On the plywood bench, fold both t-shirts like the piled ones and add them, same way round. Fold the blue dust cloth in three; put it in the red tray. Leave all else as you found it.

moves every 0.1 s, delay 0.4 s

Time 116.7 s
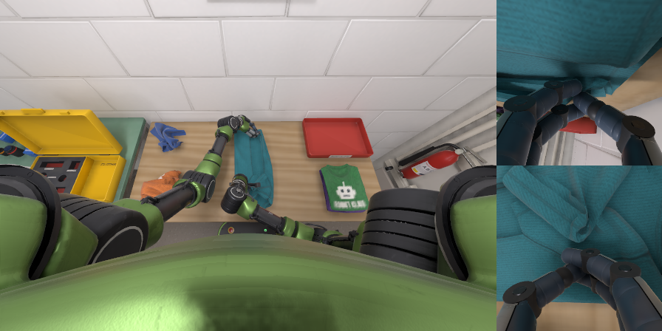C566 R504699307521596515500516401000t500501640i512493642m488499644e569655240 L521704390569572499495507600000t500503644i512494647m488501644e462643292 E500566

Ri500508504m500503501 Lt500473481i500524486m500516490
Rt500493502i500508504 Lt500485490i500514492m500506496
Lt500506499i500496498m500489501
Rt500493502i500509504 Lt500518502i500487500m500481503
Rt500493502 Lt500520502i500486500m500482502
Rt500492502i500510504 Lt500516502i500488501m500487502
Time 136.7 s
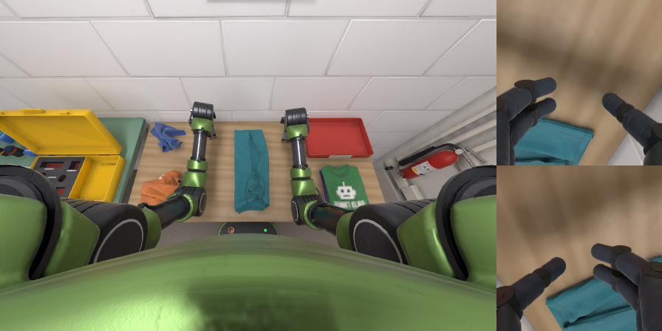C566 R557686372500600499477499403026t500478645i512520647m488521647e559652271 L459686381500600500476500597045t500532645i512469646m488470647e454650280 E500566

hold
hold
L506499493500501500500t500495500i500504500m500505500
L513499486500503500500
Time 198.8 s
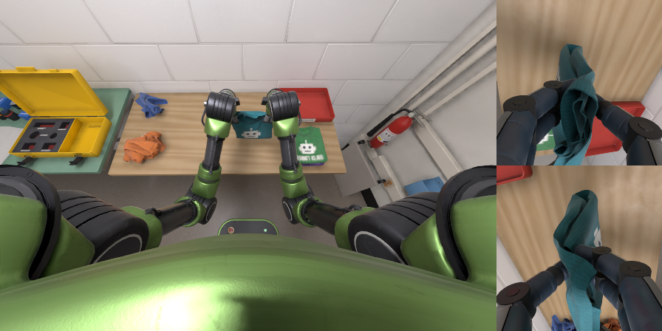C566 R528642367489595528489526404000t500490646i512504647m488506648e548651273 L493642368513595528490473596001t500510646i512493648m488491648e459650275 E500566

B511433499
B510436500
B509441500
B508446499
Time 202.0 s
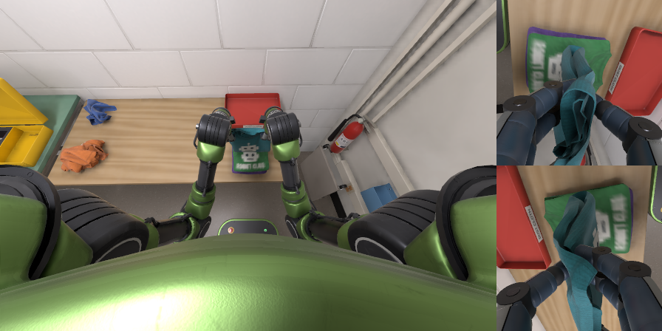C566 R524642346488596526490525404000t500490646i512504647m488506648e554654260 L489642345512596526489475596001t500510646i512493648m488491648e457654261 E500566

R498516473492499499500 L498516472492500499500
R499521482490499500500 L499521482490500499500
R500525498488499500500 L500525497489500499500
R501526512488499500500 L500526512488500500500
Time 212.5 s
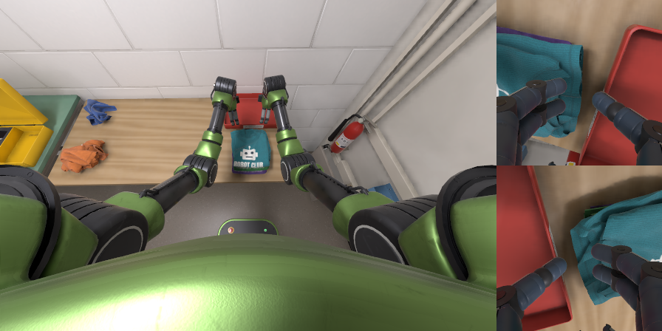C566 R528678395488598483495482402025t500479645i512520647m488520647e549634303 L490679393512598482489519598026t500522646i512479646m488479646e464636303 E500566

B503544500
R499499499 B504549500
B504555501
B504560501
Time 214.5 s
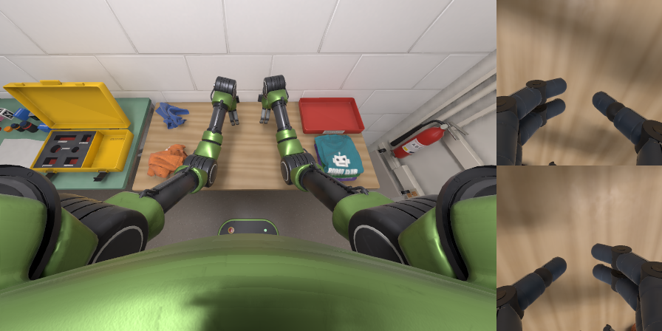C566 R528678395489598483495482402025t500479645i512520647m488520647e546634303 L491679393512598482489519598026t500522646i512479646m488479646e462636303 E500566

B504544501
B503538501
B502532500
B502525500
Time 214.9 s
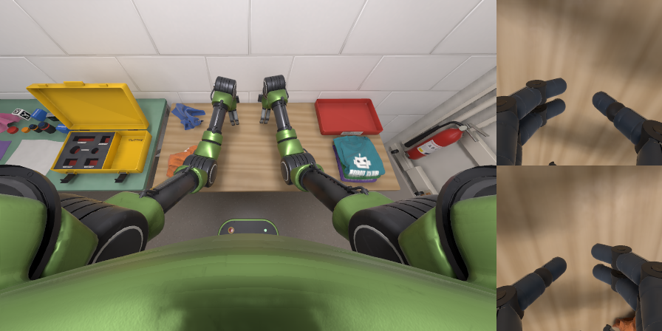C566 R528678395489598483495482402025t500479645i512520647m488520647e550634302 L491679393512598482489519598026t500522646i512479646m488479646e465636303 E500566

B501518500
B501512500
hold
hold
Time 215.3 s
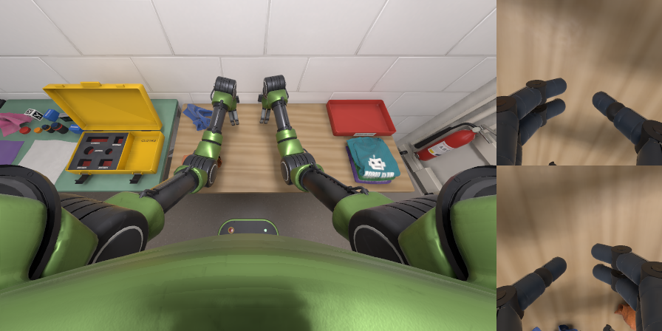C566 R529678395489598483495482402025t500479645i512520647m488520647e550634302 L491679393512598482489519598026t500522646i512479646m488479646e466636302 E500566

hold
hold
hold
hold
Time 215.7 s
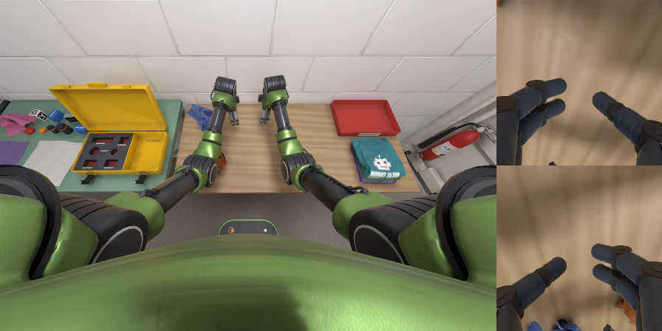C566 R529678395489598483495482402025t500479645i512520647m488520647e550634303 L491679393512598482489519598026t500522646i512479646m488479646e465636303 E500566

R496497490501500500500t500496500i500503500m500503500 L490495495501499501500t500504500i500496500m500496500
R493496480503500501500t500488500i500512500m500512500 L480491491503497501500t500512500i500488500m500488500
R487494466505500502500t500483500i500517500m500517500 L466485484504495502500t500517500i500483500m500483500
R482493456506500503500 L456481478505494503500t500513500i500487500
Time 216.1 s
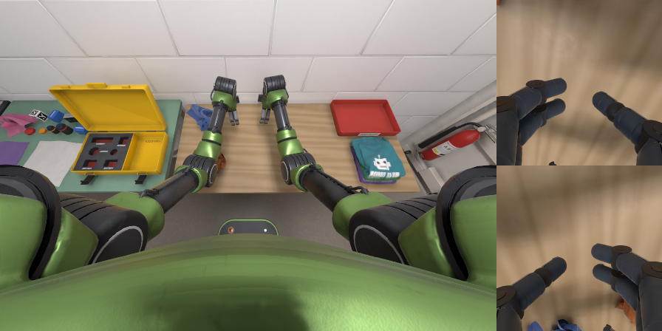C566 R528678395488598483495482402025t500479645i512520647m488520647e549634303 L490679393512598482489519598026t500522646i512479646m488479646e464636303 E500566

R477494450506500503500 L450480473506493504500
R475495449506499504500 L448482470506493504500m500497500
R473497449505499504500 L448485469505493504500
R471498449505499505500 L449488467504492504500
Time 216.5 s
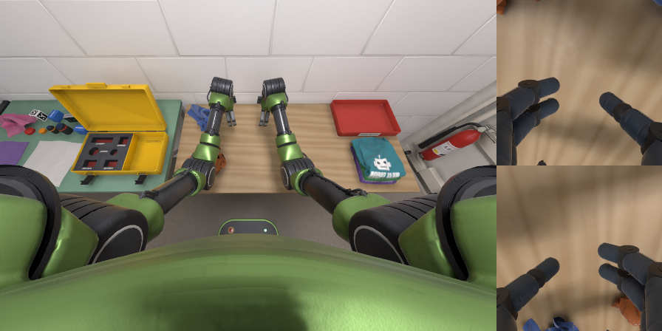C566 R525677388487598486495486401050t500466646i512533647m488533647e549641293 L483676390511598486485516598051t500535646i512467647m488467647e461640297 E500566

R470499450504499505500 L449491465503492504500
R468500451504499505500 L450494463502492504500
R466503452503499506500 L452497461502492503500
R464506453502498506500 L453499460502492503500
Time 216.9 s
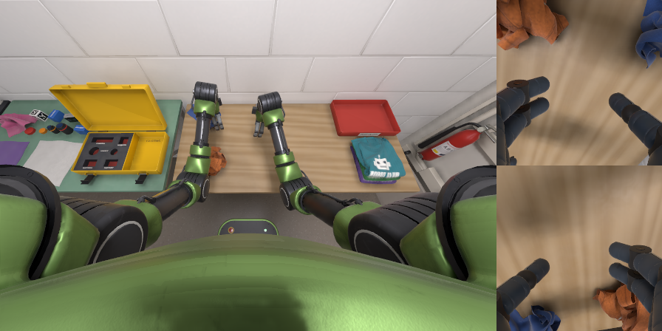C566 R517676373483598494496493400059t500461645i512537646m488538647e550649278 L466670382508599494477508597059t500539646i512463646m488462646e455646288 E500566

R462510454502498506500 L455501458502492503500
R461512456502498507500 L457502456501492503500
R459515457502498507500 L459504454501492503500
R460517460502498507500 L461505454500492503500
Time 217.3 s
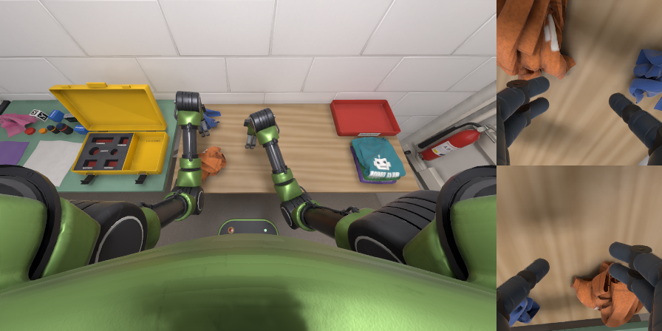C566 R507676359479598498498497400059t500461645i512538646m488538647e550652268 L451668372505600497469504595059t500539646i512463646m488462646e451650279 E500566

R465515467501498506500 L468505460500494502500
R473512475500498505500 L476504469500495502500
R484507485 L487503482
R493504493500499502500 L494502491
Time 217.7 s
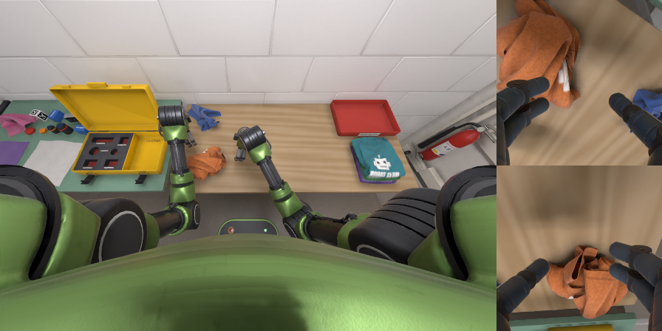C566 R492680343471596500500500400059t500461645i512538646m488538647e553655256 L435669357502600500459501591059t500539646i512463646m488462646e448654263 E500566

hold
hold
R501499499
hold
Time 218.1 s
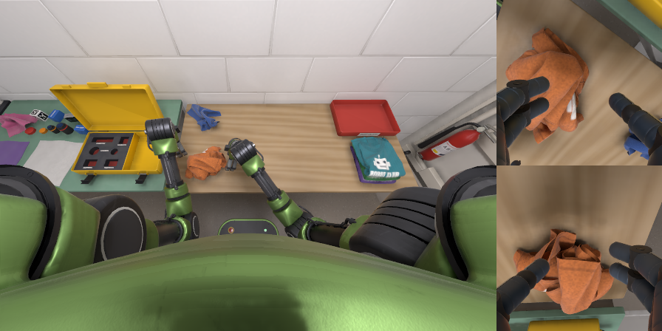C566 R483684336467594500502501400059t500461645i512538646m488538647e554655253 L427671348501600501454500589059t500539646i512463646m488462646e449655257 E500566

hold
hold
hold
L502499499
hold
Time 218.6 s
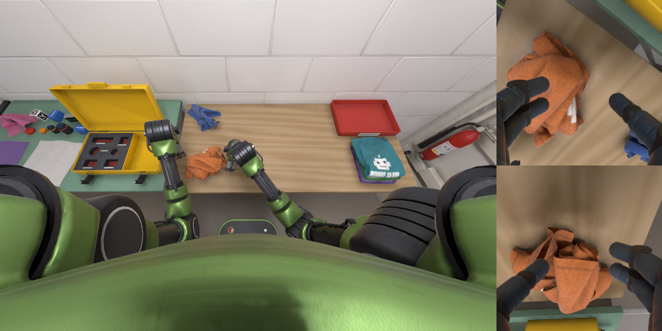C566 R483685336466594500502501400059t500461645i512538646m488538647e554655253 L426671347500600500454500589059t500539646i512463646m488462646e449655256 E500566

L501499499
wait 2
R495502497500500499500t500508500i500492500m500492500 L498497499
R488505495501499498500t500512500i500488500m500488500 L495495497500499500500
R479509492501499496500t500502500i500499500m500499500 L491492496
R473512489501498495500t500506499i500495499m500495499 L488491495500498500500
R469513488501498494500t500504500i500496500m500496500 L487489494
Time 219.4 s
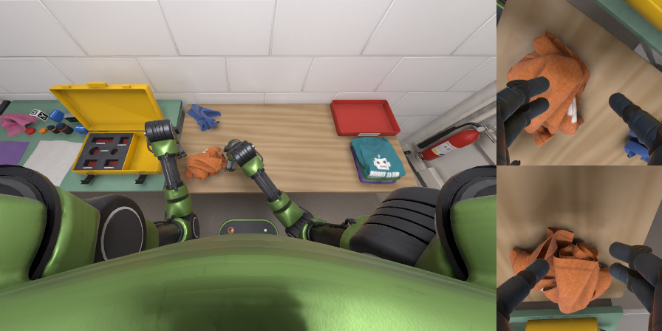C566 R483684336466594500502501400059t500461645i512538646m488538647e554655253 L427671347500600500454500589059t500539646i512463646m488462646e449655256 E500566

R468514487501498494500t500506499i500495499m500495499 L487489494500498500500
R473511489t500511497i500491498m500491498 L488490495
R480509491500499497500t500501500i500499500m500499500 L491492496
R488504495t500506499i500495500m500495500 L495495498500499501500
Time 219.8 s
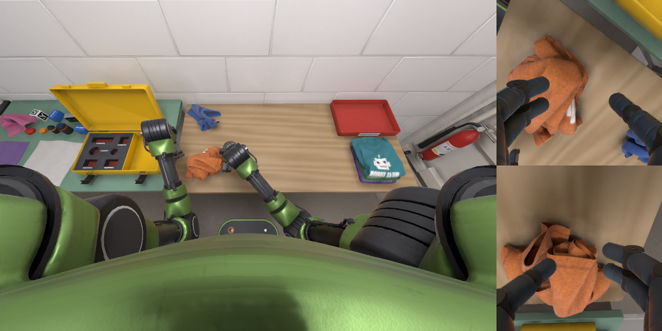C566 R477687334469595500503502400046t500468645i512531646m488531647e552655254 L424669347500600500453500588059t500539646i512463646m488462646e448655257 E500566

R495502497500500499500t500496502i500502501m500502501
hold
hold
hold
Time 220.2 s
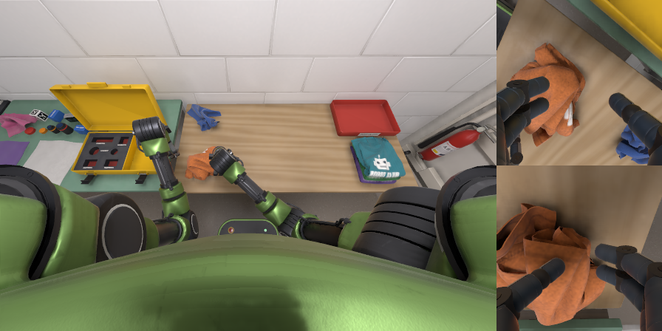C566 R468691331475597501505502400029t500478644i512523645m488523645e547654257 L420666345501600500452500587059t500539646i512463646m488462646e448655258 E500566

hold
hold
hold
hold
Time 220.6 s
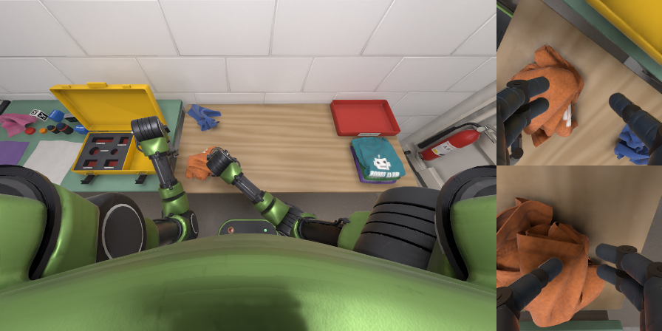C566 R466692330476597500505502400034t500474646i512525646m488525646e546654257 L419666345500600500451500587059t500539646i512463646m488462646e447655259 E500566

hold
R500503499500500499500
R500507499
R500513499500500498500
R500517499500499498500
R500516500500499498500
R500513500
R500507499500500499500
hold
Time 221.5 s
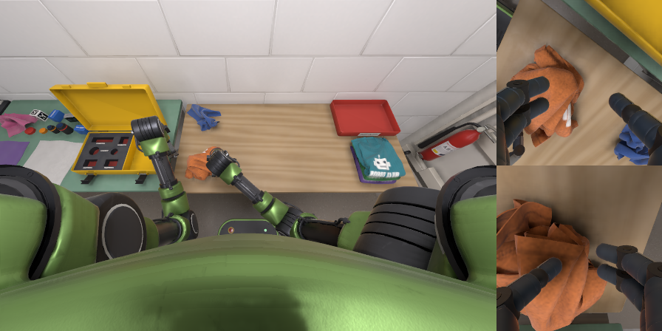C566 R466694330477597500505502400034t500474646i512525646m488525646e546654257 L419666345500600500451500587059t500539646i512463646m488462646e447655259 E500566

hold
R501500499
Rt500499500
hold
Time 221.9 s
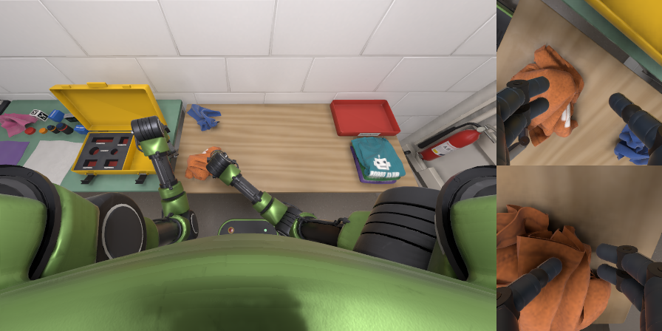C566 R466699330479598500506501400034t500474646i512525646m488525646e545653258 L419666345500600500451500587059t500539646i512463646m488462646e447655259 E500566

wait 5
Rt500501500
Rt500505500i500496500m500496500
hold
Rt500505500m500496500
Rt500505500i500496500m500496500
Rt500505500i500496500m500496500
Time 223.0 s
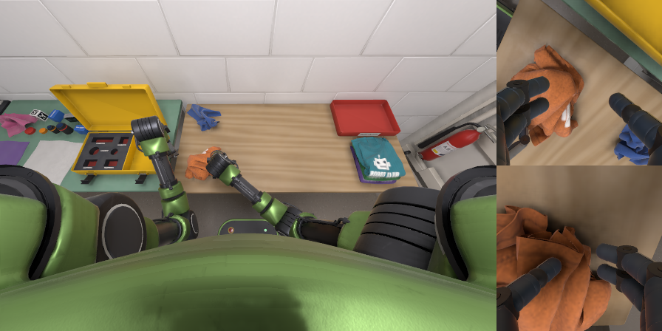C566 R466699330479598500506501400033t500475646i512524646m488525646e545653258 L419666345500600500451500587059t500539646i512463646m488462646e447655259 E500566

Rt500505500m500496500
Rt500505500i500496500m500496500
Rt500505500i500496500m500496500
Rt500505500m500496500
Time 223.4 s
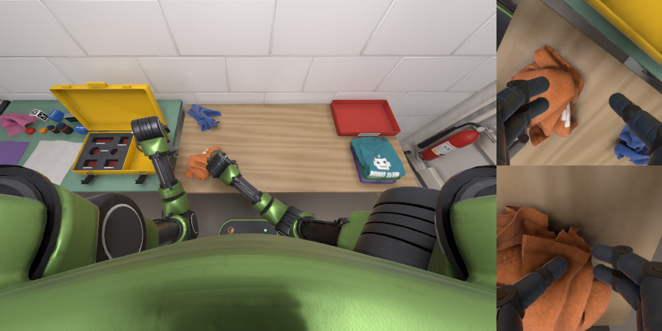C566 R466699330479598500506501400023t500480646i512520646m488520646e545653258 L419666345500600500451500587059t500539646i512463646m488462646e447655259 E500566

Rt500505500i500496500m500496500
Rt500505500i500496500m500496500
Rt500505500m500496500
Rt500505500i500496500m500496500
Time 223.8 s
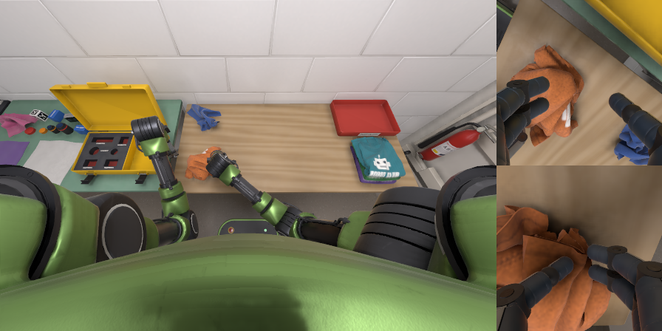C566 R466699330479598500506501400011t500487646i512515646m488515646e545653258 L419666345500600500451500587059t500539646i512463646m488462646e447655259 E500566

Rt500505500i500496500m500496500
Rt500505500i500496500m500495500
Rt500505500i500496500m500495500
Ri500495500m500495500
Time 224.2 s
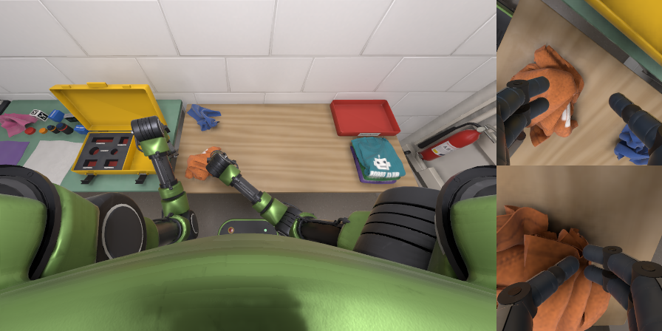C566 R466699330479598500506501400002t500492646i512512646m488511646e545653258 L419666345500600500451500587059t500539646i512463646m488462646e447655259 E500566

Ri500494500m500495500
Ri500493499m500494500
Ri500492499
Rt500507497i500494498m500495498
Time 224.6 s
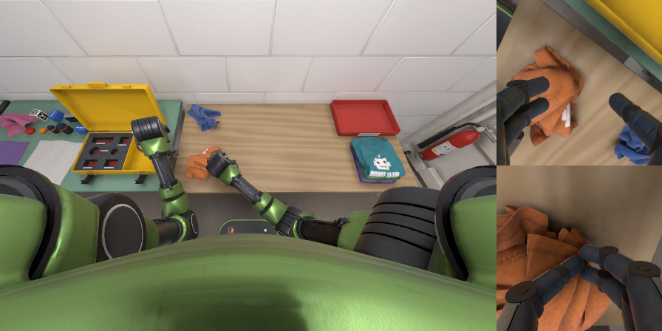C566 R466699330479598500506501400000t500496646i512510647m488507647e545653258 L419666345500600500451500587059t500539646i512463646m488462646e447655259 E500566

Rt500513493i500489495m500491495
Rt500519489i500484492m500486492
Rt500520488i500483491m500485492
hold
Ri500484492
